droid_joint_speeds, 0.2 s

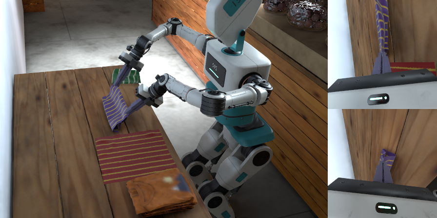R joints 103 73 -102 115 -105 53 -45, 551 -295 901, 60 20 -77, -79 1 -61, 2. L joints 101 26 -102 107 -119 53 -3, 553 -24 900, 56 -38 -73, -79 0 -61, 2. Torso joints 262. Base. Camera 929 1431 1864, -30 -79 -53, -95 32 6

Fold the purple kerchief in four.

[-0.21, 0.31, -0.09, 0.43, -0.53, -0.25, 0.32, 0.98, -0.18, 0.04, -0.10, 0.41, -0.66, 0.15, 0.52, 0.97, 0.000, 0.000, 0.000, 0.00]
